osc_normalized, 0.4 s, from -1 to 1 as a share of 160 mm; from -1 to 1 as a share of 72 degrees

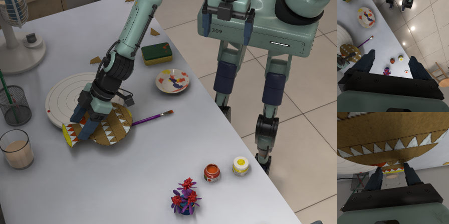R 590 -358 831, 44 -43 -79, 70 72 0, 59. L 363 -12 1076, 0 0 -100, 0 100 0, 94. Camera 1338 224 1910, -61 -26 -75, -35 94 -3

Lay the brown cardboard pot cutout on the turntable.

[-0.375, -0.396, 0.002, 0.006, 0.002, -0.147, -0.19, 0.000, 0.000, 0.000, 0.000, 0.000, 0.000, -1.00]
